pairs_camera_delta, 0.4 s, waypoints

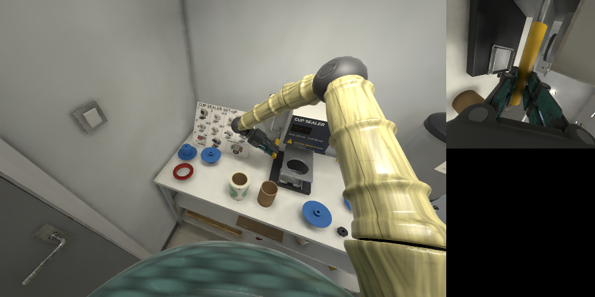R 272 10 886, 81 56 13, 46 -49 -74, 21. Base. Camera 847, 0 -70 -72

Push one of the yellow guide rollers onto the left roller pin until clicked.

position x=+21 y=-38 z=+39 rotation rx=+0.0 ry=+0.3 rz=-0.3 grip=-20 | base forward=+0 left=+0 turn_left=+0.0
